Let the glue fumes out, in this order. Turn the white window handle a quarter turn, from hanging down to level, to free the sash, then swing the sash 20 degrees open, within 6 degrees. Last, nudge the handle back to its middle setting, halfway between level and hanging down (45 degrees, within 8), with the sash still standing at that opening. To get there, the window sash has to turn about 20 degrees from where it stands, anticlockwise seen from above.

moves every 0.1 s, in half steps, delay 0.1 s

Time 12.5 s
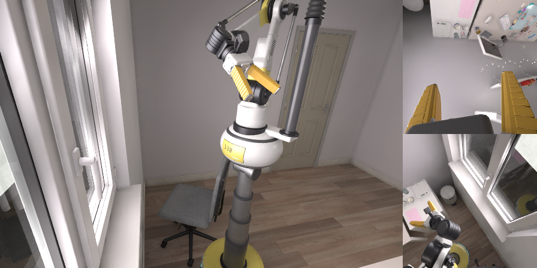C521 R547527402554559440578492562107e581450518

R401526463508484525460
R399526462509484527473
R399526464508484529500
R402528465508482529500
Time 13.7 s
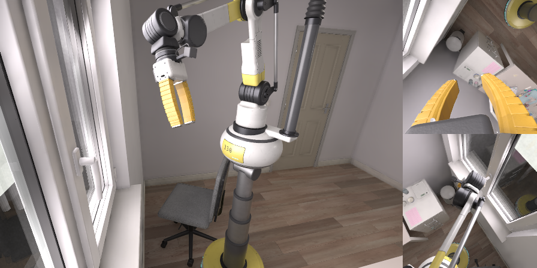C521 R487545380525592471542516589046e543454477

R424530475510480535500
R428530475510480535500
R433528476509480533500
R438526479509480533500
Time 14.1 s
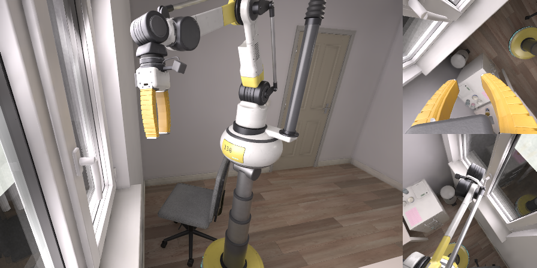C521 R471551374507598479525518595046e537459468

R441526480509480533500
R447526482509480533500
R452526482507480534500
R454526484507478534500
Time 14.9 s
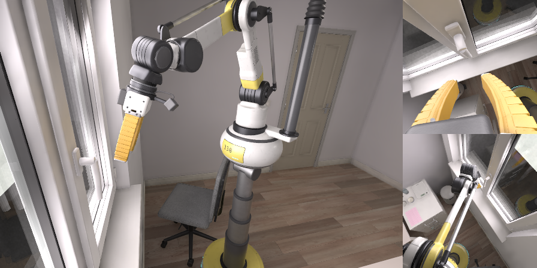C521 R450563367468594488489509599046e534466458

R477522495508482529500
R484518495506486523500
R491510497504492513500
R497504499502496506500
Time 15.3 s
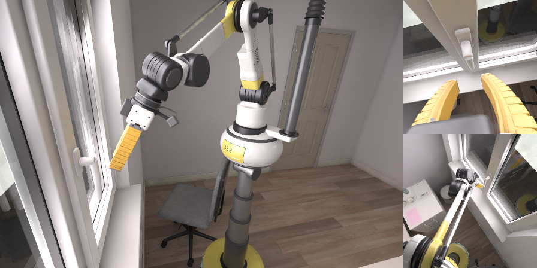C521 R446568366452587487476501597046e534467456

hold
hold
R498502501
R483518499501500497500
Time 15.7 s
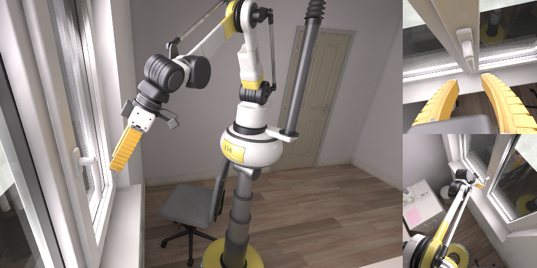C521 R446568366452586487475500597046e534467455

R465536497
R449558494501500496500
R444570491502500493500
R451566493
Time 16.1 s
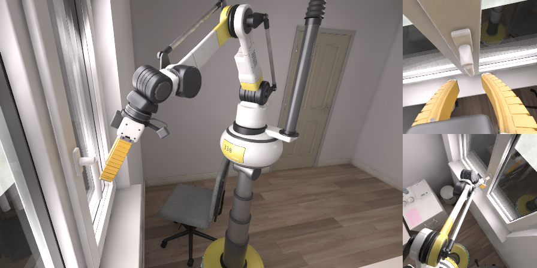C521 R438577365454588488475500597046e529472452

R466554494501502496500
R480540498
R487528498
R493514498
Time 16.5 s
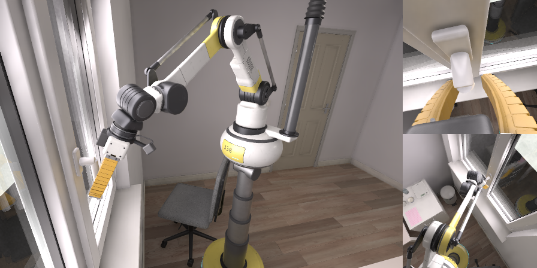C521 R431587364456589489476500597046e522481447

hold
R500500500
hold
R500500500500500500460
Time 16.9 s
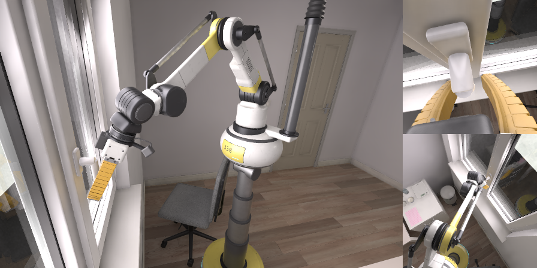C521 R431588364456589489476500597046e521483446

R499500498500500500460
R500500500500500500460
hold
R500500500500500500460
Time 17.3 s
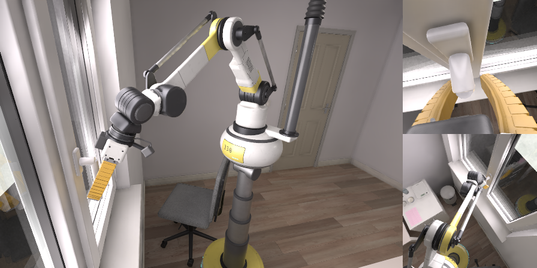C521 R431588364456589489476500597032e521483446

R500500500500500500480
hold
hold
R497502499503500501500
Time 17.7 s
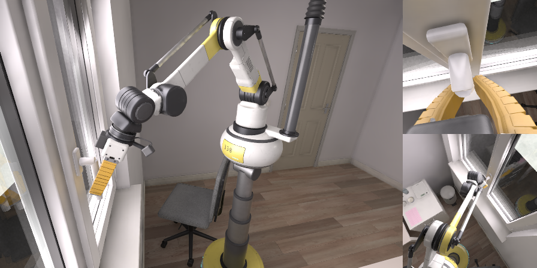C521 R431588364456589489476500597013e521482446

R496502506509500503500
R494502515518500504500
R491498528527498506500
R487496542535500509500
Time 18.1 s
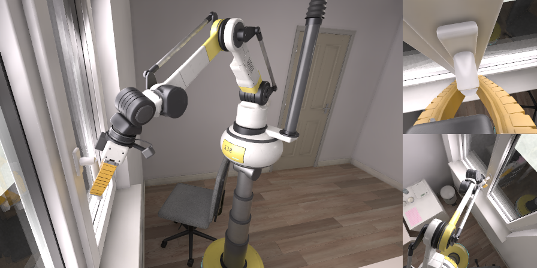C521 R431588364454589496476492597013e521484445

R483490556541500509500
R481484561541502509500
R479480562542502511500
R478476560542502511500
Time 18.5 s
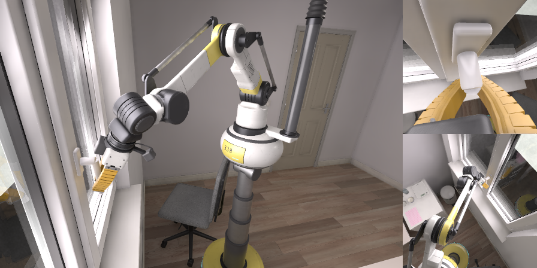C521 R430587369449584517476467591012e522488440

R481472557544502513500
R482470554542502513500
R483466550542502513500
R482462548542502511500
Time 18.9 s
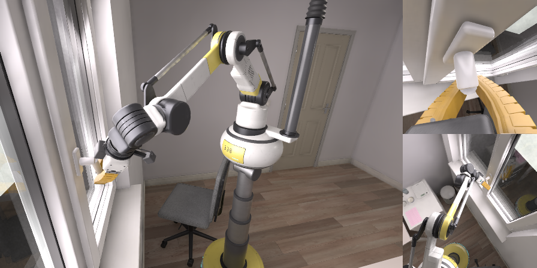C521 R428584375443573539479442579012e522494436

R484460546542502513500
R484456541542502513500
R485454537542502513500
R486454532540500512500
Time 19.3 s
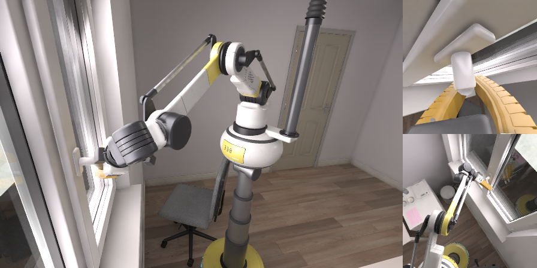C521 R427580380439555557484421559012e521502431

R489452529540500512500
R489450525542500513500
R490450520541500514500
R491448518541500514500
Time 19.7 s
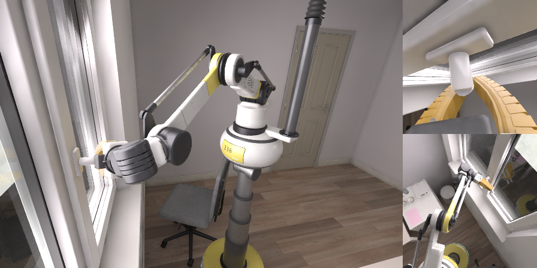C521 R426574384436534569489407536012e521511427

R492448513541500514500
R492448509541500514500
R494452506535500511500
R495460504528500509500
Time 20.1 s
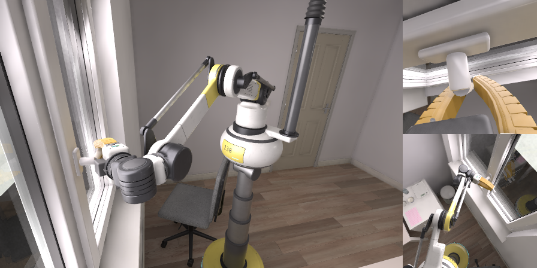C521 R426568385434510575496401510012e521520424

R504468507517496507500
R519476513508490504500
R544480523503484503500
R566482535501480502500
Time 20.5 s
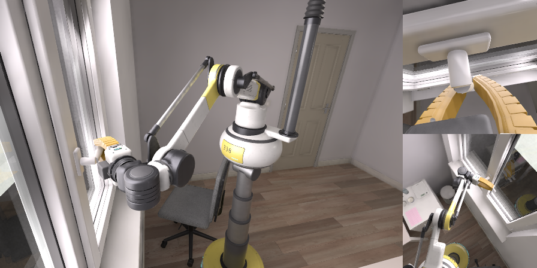C521 R427566386431501572499400501012e521519424

R578484544501478502500
R573488547501478502500
R565492548501478502500
R558488548500480500500
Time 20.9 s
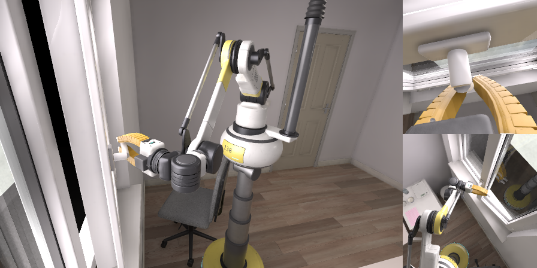C521 R442566393419500558500400500012e529501427

R549488545500484500500
R538490538500488500500
R521502525492494494500
R508518512481498487500
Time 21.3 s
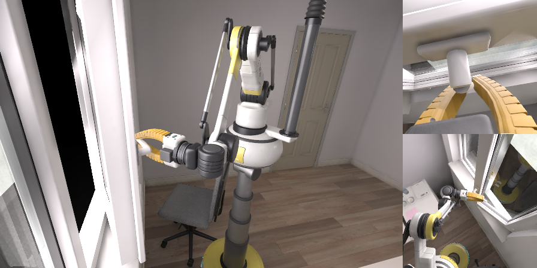C521 R452566400412502548499400501012e535490430

R502534499471502482500
R501550491465502478500
R502558482464500474500
R505558477463498472500
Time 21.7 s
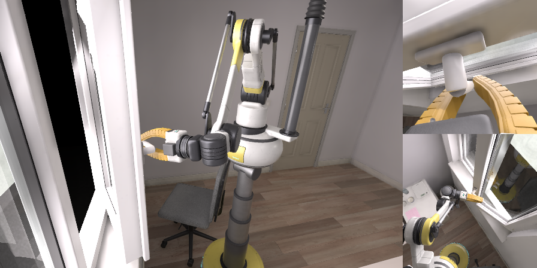C521 R453570401414520546488403520012e537485434

R511552475463498472500
R515548474465498472500
R515544470465496472500
R516540467466496473500
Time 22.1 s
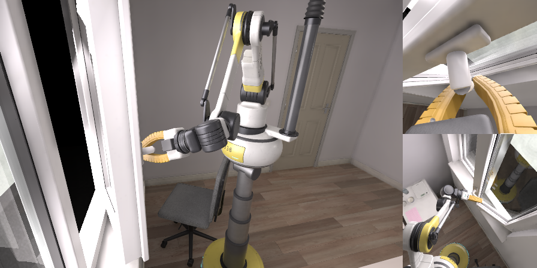C521 R454577399419544538473414543012e538479439

R518534466469498477500
R518530466474498479500
R516524472483498487500
hold
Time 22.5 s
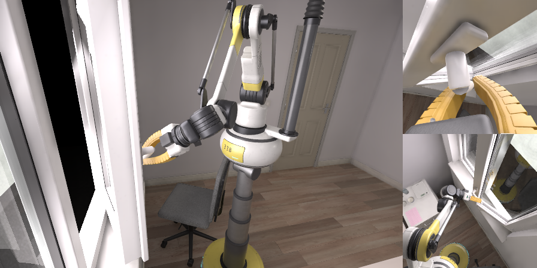C521 R456581396426561528462427557012e539473445

hold
hold
R506518485499496496540
R503512491499496496540
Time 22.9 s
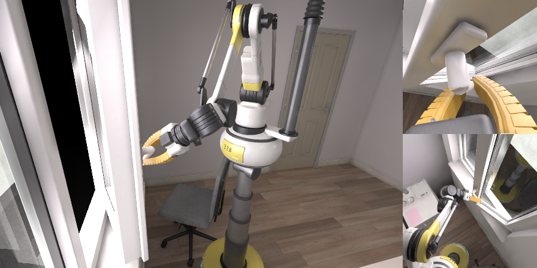C521 R456581396426562527462428559012e539472446

R502506493499498496540
R501502496499500498540
R501500496499500498540
R502498499499500498540
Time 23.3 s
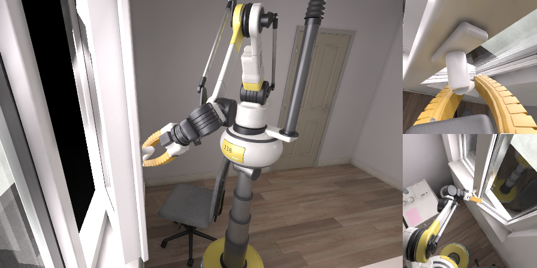C521 R456581396427562527461429558029e539472447

R509492501499498498519
R519486500
R539476496500500500500
R556466492
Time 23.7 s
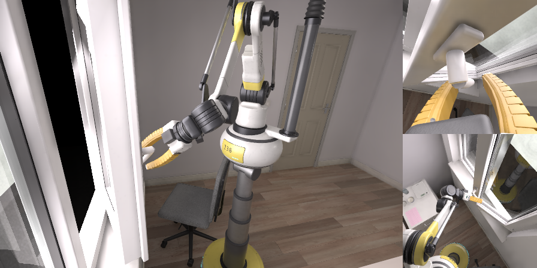C521 R458579396427563526460429558052e540470448

R571454491
R577448491
R567454492
R548468492
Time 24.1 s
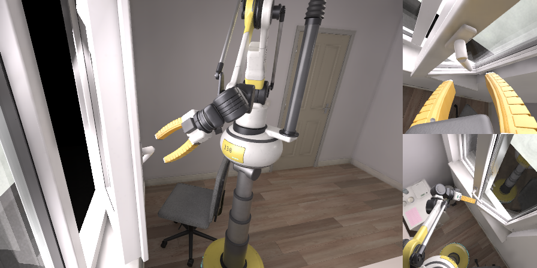C521 R473569394427563526460429558061e548464453

R526482496
hold
hold
hold
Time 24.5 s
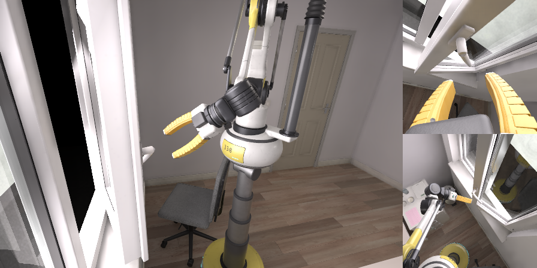C521 R478566393427563526460429558061e552461456

hold
hold
hold
R500500500
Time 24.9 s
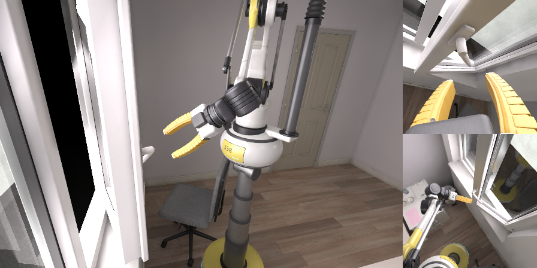C521 R478566393427563526460429558061e552462456

hold
hold
hold
hold
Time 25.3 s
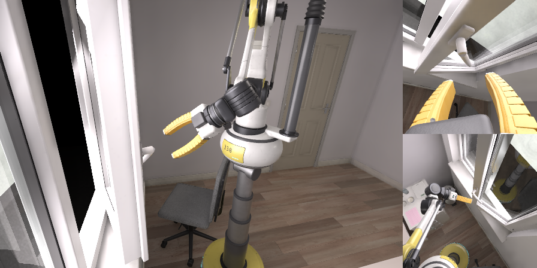C521 R478566393427563526460429558061e552462456

done
